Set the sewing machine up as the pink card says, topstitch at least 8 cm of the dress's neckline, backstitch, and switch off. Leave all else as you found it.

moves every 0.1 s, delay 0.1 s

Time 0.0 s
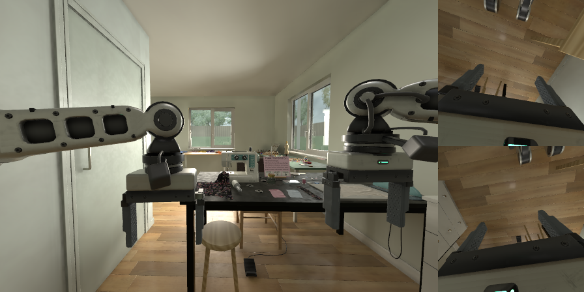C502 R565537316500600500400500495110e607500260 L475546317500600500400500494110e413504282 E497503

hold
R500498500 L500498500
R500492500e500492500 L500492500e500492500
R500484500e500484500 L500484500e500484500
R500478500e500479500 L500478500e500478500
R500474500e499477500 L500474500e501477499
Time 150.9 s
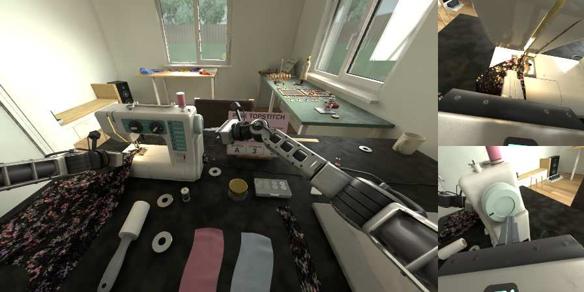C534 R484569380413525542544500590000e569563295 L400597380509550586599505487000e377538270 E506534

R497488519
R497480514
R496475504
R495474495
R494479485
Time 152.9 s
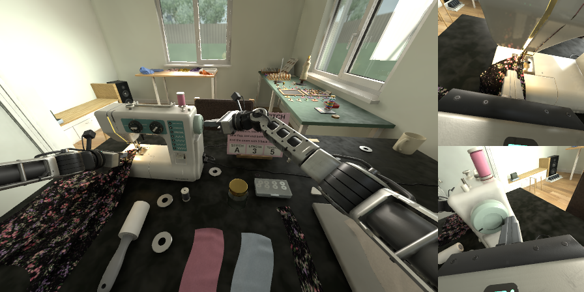C534 R485563387413526542544500590000e562556298 L400595375509550586599505487000e375536266 E506534

R493484478 L505500488
R493491475
R493498481
R494500490 L499500500
hold
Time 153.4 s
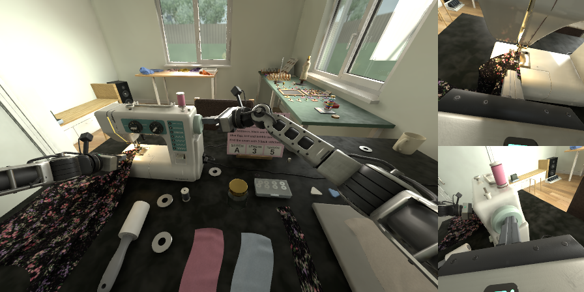C534 R484557379414526543545499590000e571556296 L401594371509550586599505487000e373536262 E506534

hold
R495507490 L504505504
R495514483 L507509508
R494524485 L506509506
R495527495 L502507502
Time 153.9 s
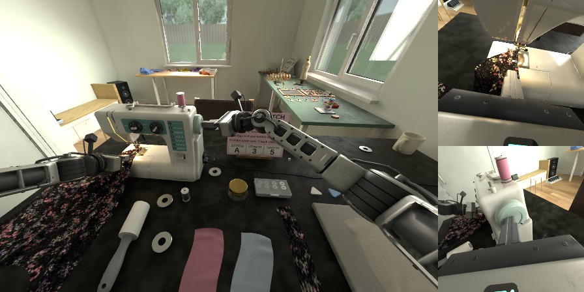C534 R484560375413525543544499590000e574558295 L403596373509550586599505487000e374537265 E506534

R496527506
R497523516 L499503501
R498513522
R498504524
R498493521
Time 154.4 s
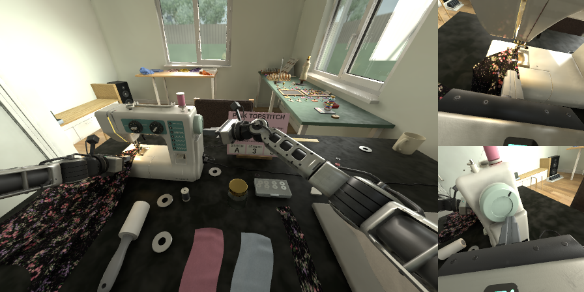C534 R485569381413525542543500590000e568562295 L403597373509550586599505487000e375538266 E506534

R497485517 L499502501
R496478510
R496474501 L499502501
R494475490
R493480481
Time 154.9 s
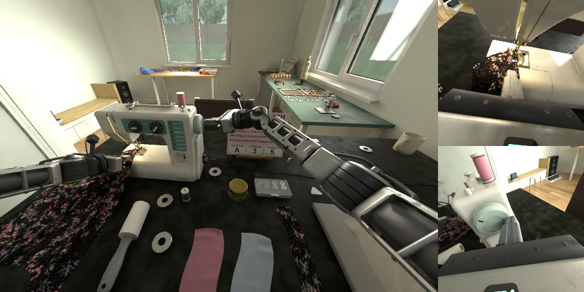C534 R485561386413526543544500590000e563555298 L403597373509550586599505487000e375538265 E506534

R493491475
R493501473 L499502500
R493513477
R493521483
R494527492 L499502501
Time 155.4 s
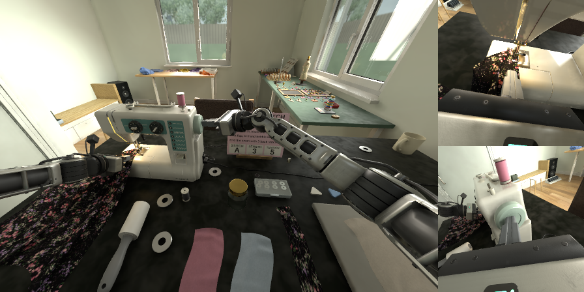C534 R484560376413525543545499589000e573557296 L403597373509550586599505487000e375538266 E506534

R496528502 L499502501
R497524513 L498502501
R498517520
R498506524
R498496523 L499502502
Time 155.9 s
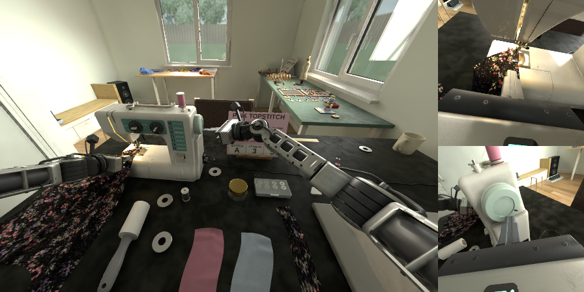C534 R484569380413525542543500590000e569563295 L403597373509550586599505487000e375538266 E506534

R497486519
R497479513 L499502502
R496475503
R495475493 L499502501
R494480484
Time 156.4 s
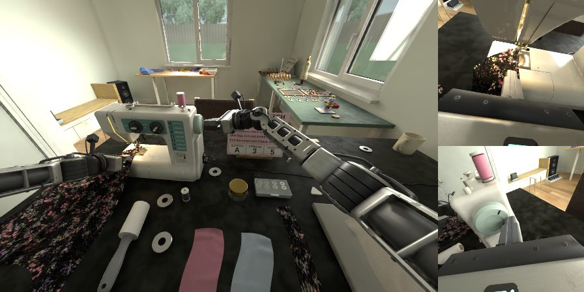C534 R485562386413526542544500590000e563556298 L403597374509550586599504487000e375538266 E506534

R493487477
R493498474
R493508474
R493518480
R494525488
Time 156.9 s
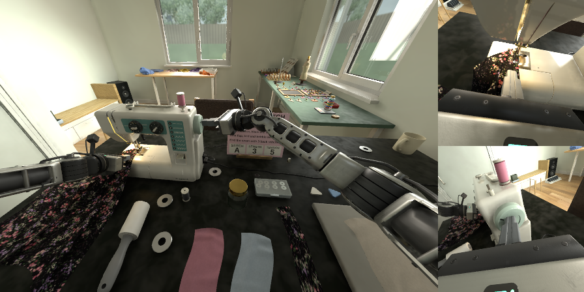C534 R484559376414525544545499589000e573557296 L403597374509550586599505487000e375538266 E506534

R495528499
R497526510
R497518519
R498510523
R498499524
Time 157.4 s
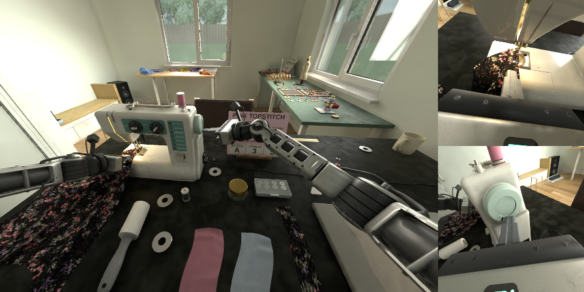C534 R484569380413525542543500590000e570563295 L403597374509550586599505487000e375538266 E506534

R498489521
R497481514 L499502501
R496476507
R495474496 L499502501
R494477486 L499502501
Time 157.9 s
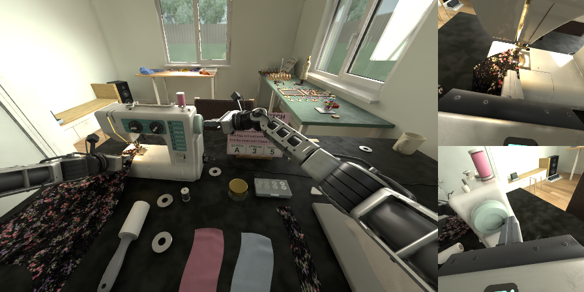C534 R485562387413526542544500590000e562556298 L403597374509550586599505487000e375538266 E506534

R493485478 L499502501
R493494474 L499502501
R493506474
R493514478 L499502501
R494513485
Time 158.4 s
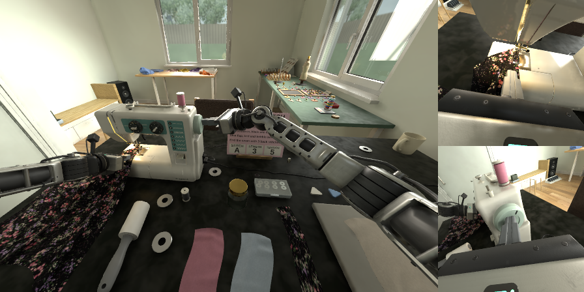C534 R484559377413525543545499589000e573556296 L403597375509550586599505487000e375538267 E506534

hold
R495502497
hold
hold
hold
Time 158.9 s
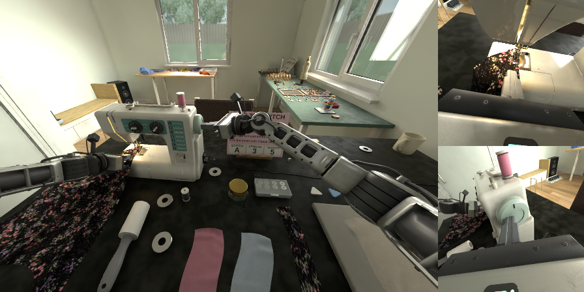C534 R484561375413525543544499590000e575558295 L403597375509550586599505487000e375538267 E506534

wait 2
R497512498
R497522500
R498526508
R498519517
R498510522
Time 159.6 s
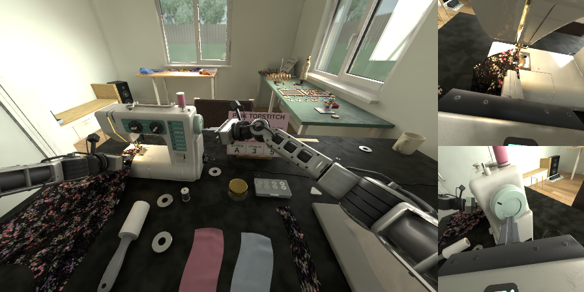C534 R484568377413525542543499590000e573562294 L403597375509550586599505487000e375538267 E506534

R498502525
R498491522
R498483517
R497477508
R496474499
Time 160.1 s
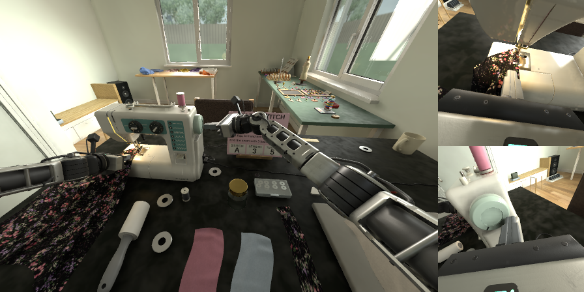C534 R485566386413526542543500590000e562558297 L403597375509550586599505487000e375538267 E506534

R495476489 L499502500
R494481481 L498502500
R493491475
R493502473 L499502501
R493513477
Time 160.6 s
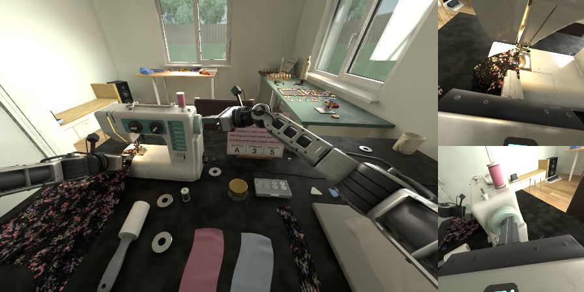C534 R484558380414526543545499589000e570555297 L402597375509550586599505487000e375538267 E506534

R494521483 L499502501
R495526493
R496527503 L499502501
R497522514
R498515521 L499502501
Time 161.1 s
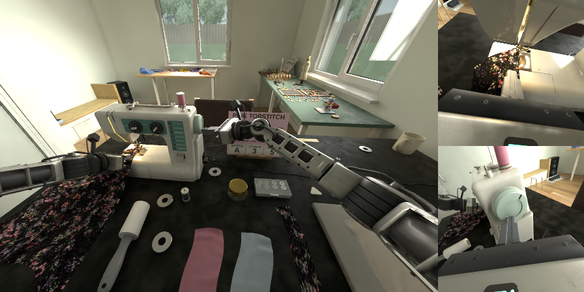C534 R484567376413525543544499590000e573562294 L402597375509550586599505487000e375538267 E506534

R498505525 L499502501
R498495524
R498485518
R497478511
R496474502
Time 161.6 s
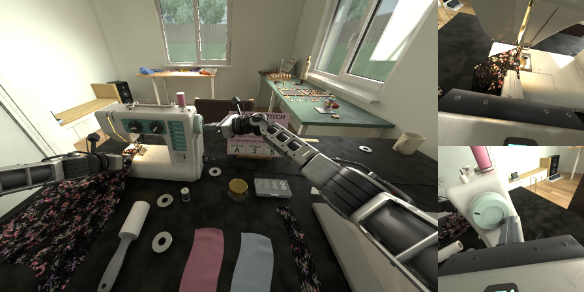C534 R485566386413526542543500590000e563558297 L402597376509550586599505487000e376538267 E506534

R495474492 L499502500
R494480483
R493488476
R493500474
R493510475
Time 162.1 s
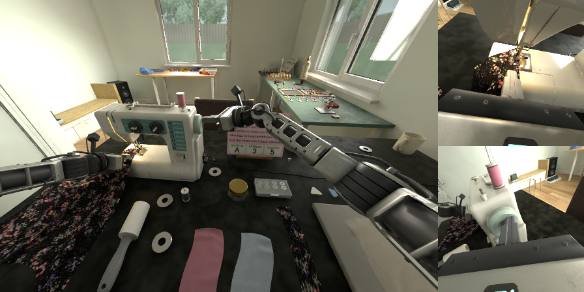C534 R485557380414526543545499590000e569555297 L402597375509550586599505487000e375538267 E506534

R494519482
R495525489
R496527501 L499502501
R497525511 L499502502
R498518519
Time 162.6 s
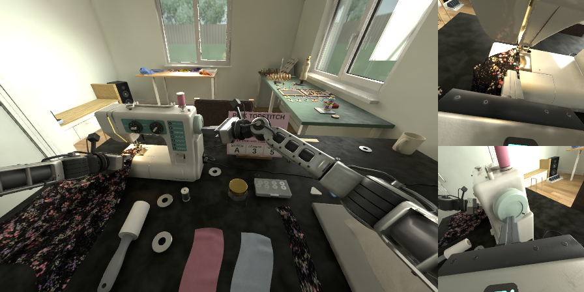C534 R484567376413525542544499590000e574561294 L402597376509550586599505487000e375538268 E506534

R498509524 L500502502
R498497524
R498488520
R497480513
R496475505
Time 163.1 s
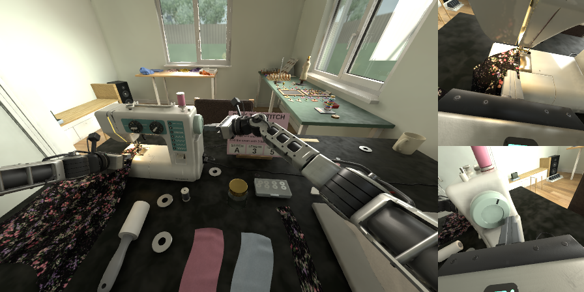C534 R485567386413526542543500590000e563559297 L402597376509550586599505487000e376538268 E506534

R495474495
R494477485
R493485478
R493495474
R493507474
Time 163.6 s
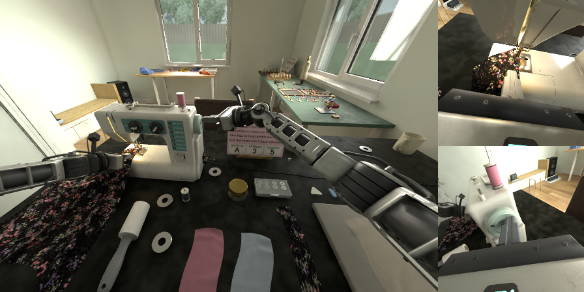C534 R485557381414526543545499589000e569555297 L402597376509550586599505487000e376538268 E506534

R493517478
R494524488
R495526496
R496520500
hold
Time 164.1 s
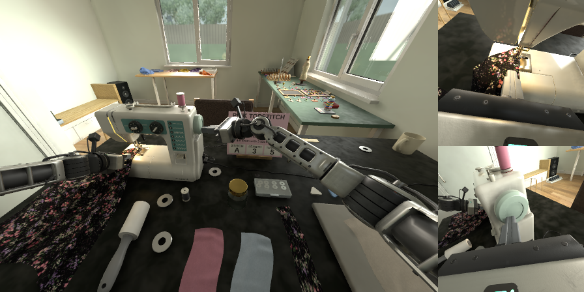C534 R484565375413525543544499590000e574561294 L402597376509550586599505487000e376538268 E506534

hold
hold
R498508507
R499513515 L499502501
R499509523
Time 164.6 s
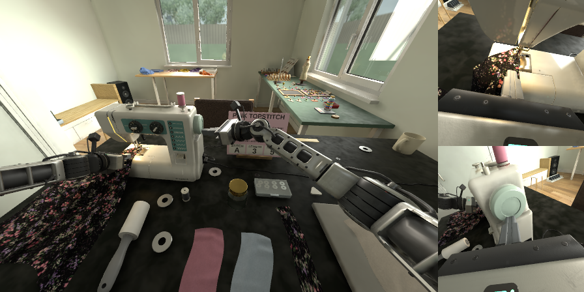C534 R484568377413525542544500590000e572562294 L402597376509550586599505487000e376538268 E506534

R498500524
R498489521 L500502501
R498482516 L500502502
R497476507 Le501496504
R496473498 L499502501
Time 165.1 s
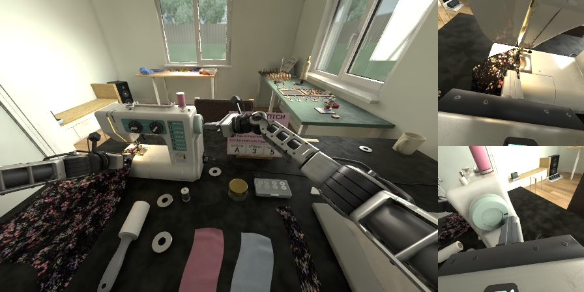C534 R485565386413526542543500590000e563557297 L402597377509550586599505487000e376538268 E506534

R494476488 L499502501
R494482480
R493493475
R493503474
R493514477
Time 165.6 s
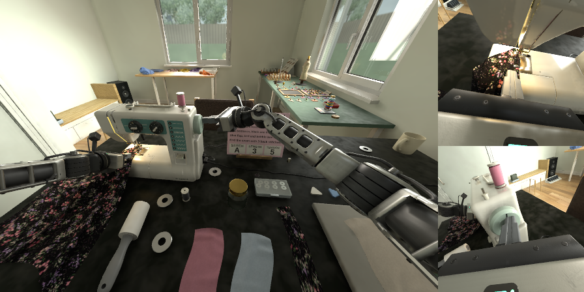C534 R484558379414525543545499589000e570555297 L402597377509550586599505487000e376537269 E506534

R494522484
R495527494
R496527505
R497522515
R498514522
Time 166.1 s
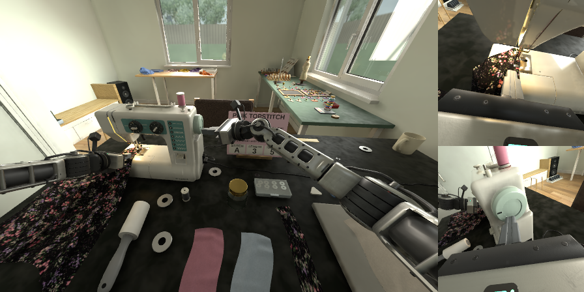C534 R484568377413525543544499590000e573562294 L402597377509550586599505487000e376537269 E506534

R498503523
R498494523
R498484518
R497477511
R496474500 L499502501
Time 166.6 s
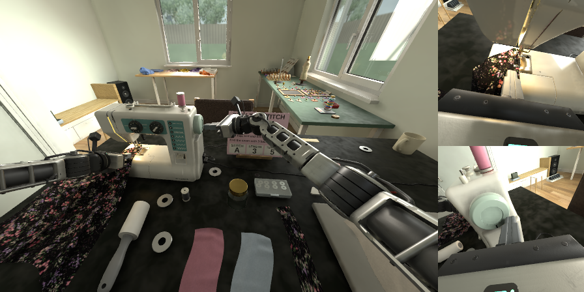C534 R485566386413526542543500590000e563558297 L402597377509550586599505487000e376537269 E506534

R495475491
R494481482 L499502501
R493489476
R493501474 L500502501
R493511475
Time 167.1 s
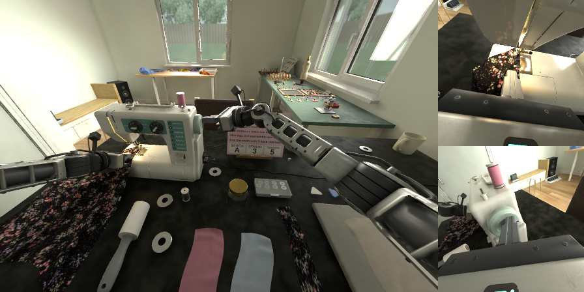C534 R485557380414526543545499589000e570555297 L402597377509550586599505487000e376537269 E506534

R494520482 L499502501
R495526491 L499502501
R496527502
R497524512
R498516520
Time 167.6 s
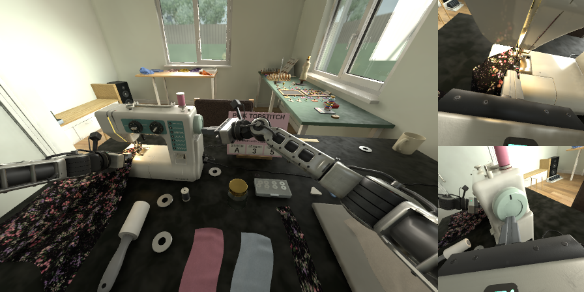C534 R484567376413525543544499590000e574561294 L402597378509550586599505487000e376537270 E506534

R498507524
R498496523
R498487520
R497479513
R496474504
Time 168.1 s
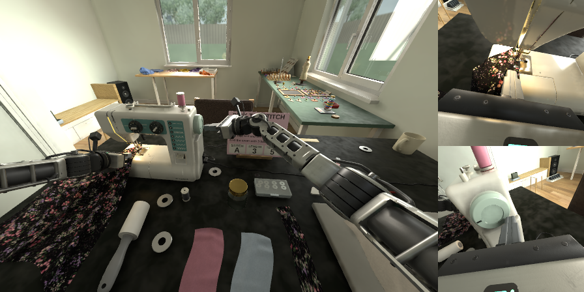C534 R485567386413526542543500590000e563558297 L402597378509550586599505487000e376537270 E506534

R495474493
R494477484
R493486477
R493496473
R493509475 L499502501
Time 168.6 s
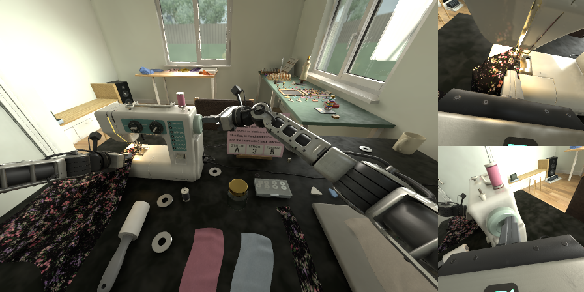C534 R485557381414526543545499589000e569555297 L402597378509550586599505487000e376537270 E506534

R493518480
R494525489
R495528498 L500502502
R497525509
R497519516
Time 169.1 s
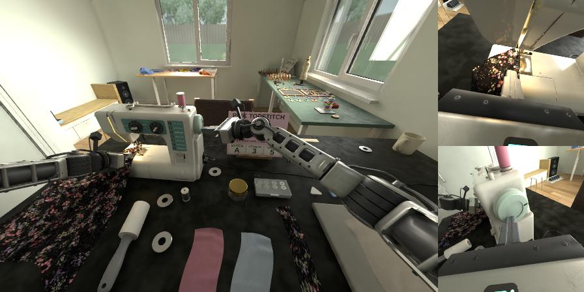C534 R484566375413525543544499590000e574561294 L402597378509550586599505487000e377537270 E506534

R497511513 L499502501
hold
hold
hold
hold
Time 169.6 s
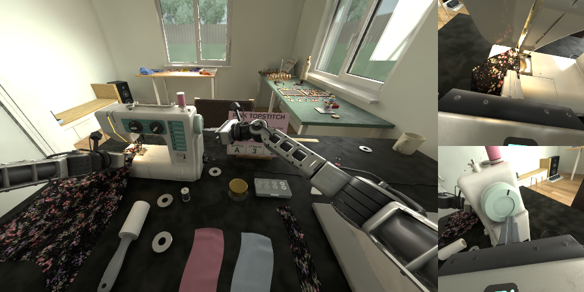C534 R484569379413525542544500590000e569562295 L402597378509550586599505487000e377537270 E506534

hold
hold
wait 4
R498501511
R499497520
R498489520
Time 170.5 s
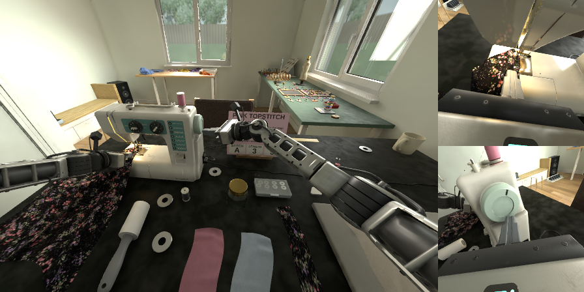C534 R484570381413525542544500590000e568562295 L402597378509550586599505487000e377537271 E506534

R497481514
R496476506
R495473497
R494476486
R493482478
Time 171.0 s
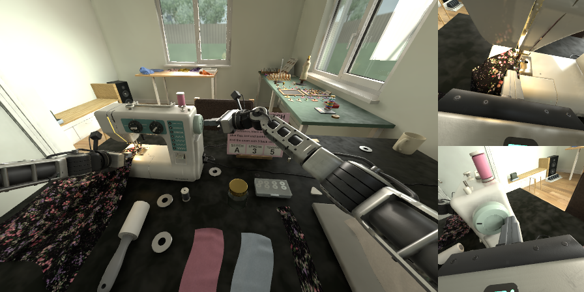C534 R485562386413526543544500590000e564555298 L402597378509550586599505487000e377537270 E506534

R493494474
R493505474
R493516478
R494523486
R495527496 L499502501
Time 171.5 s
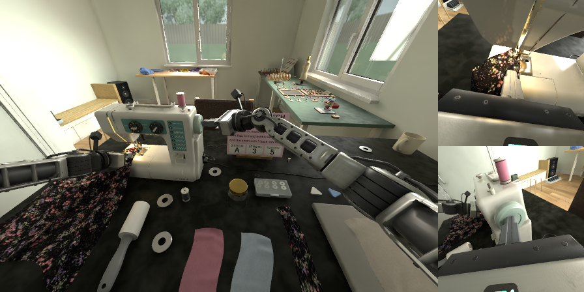C534 R484559376413525543545499590000e574557295 L402597378509550586599505487000e377537270 E506534

R496527506
R497521516
R498513522 L500502502
R498502524
R498492523
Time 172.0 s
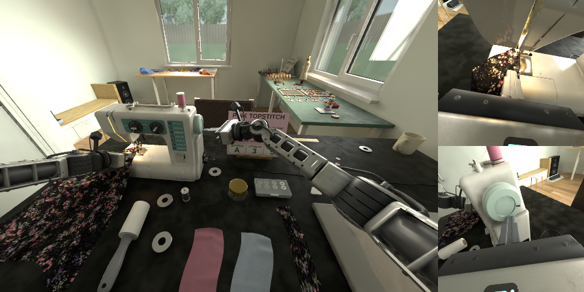C534 R484569380413525542543500590000e568562295 L402597379509550586599505487000e377537271 E506534

R497483517 L499502501
R497477509 L499502502
R496474499
R494475490
R493481481
